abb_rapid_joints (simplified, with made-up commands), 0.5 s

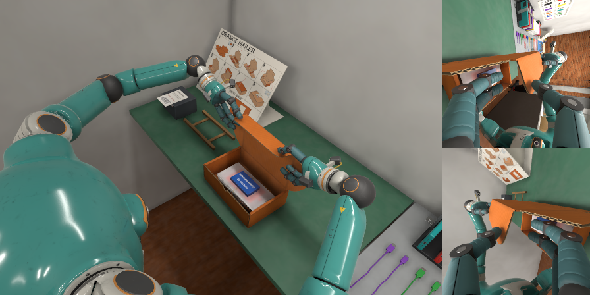R joints 68 47 -20 81 -69 75 -63, 583 -90 223, 6 91 -42, 13 -42 -90, 47, tips 0 -33 146, 12 33 147, -12 28 147. L joints 73 61 -37 80 -49 66 -74, 581 129 226, 7 -91 -41, -15 -42 90, 48, tips 0 35 145, 12 -30 147, -12 -30 147. Torso joints 435. Base. Camera 84 -443 840, 43 57 -70, 81 -59 2
T_ROB_R: MoveAbsJ [67.9,47.3,-19.8,80.9,-68.8,74.7,-63.2], v10, fine, tool0;
T_ROB_R: g_MoveTo 46.6;
T_ROB_R: Set_thumb [0.0,-33.5,145.7];
T_ROB_R: Set_index [11.5,32.5,146.7];
T_ROB_R: Set_middle [-11.5,27.9,146.7];
T_ROB_L: MoveAbsJ [72.7,61.5,-37.2,80.3,-48.8,66.2,-74.2], v10, fine, tool0;
T_ROB_L: g_MoveTo 47.8;
T_ROB_L: Set_thumb [0.0,34.8,145.5];
T_ROB_L: Set_index [11.5,-30.1,146.8];
T_ROB_L: Set_middle [-11.5,-30.1,146.8];
Set_torso [435.5];
Set_base [0.0,0.0,0.0];

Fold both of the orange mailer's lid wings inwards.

T_ROB_R: MoveAbsJ [66.4,51.6,-16.9,76.5,-64.3,80.8,-67.0], v150, fine, tool0;
T_ROB_R: g_MoveTo 45.1;
T_ROB_R: Set_thumb [0.0,-31.3,145.8];
T_ROB_R: Set_index [11.5,31.1,146.4];
T_ROB_R: Set_middle [-11.5,30.9,146.7];
T_ROB_L: MoveAbsJ [71.0,64.7,-34.8,74.6,-45.3,74.1,-78.0], v150, fine, tool0;
T_ROB_L: g_MoveTo 46.1;
T_ROB_L: Set_thumb [0.0,32.0,145.4];
T_ROB_L: Set_index [11.5,-30.8,146.8];
T_ROB_L: Set_middle [-11.5,-30.4,146.7];
Set_base [-0.1,0.0,0.0];
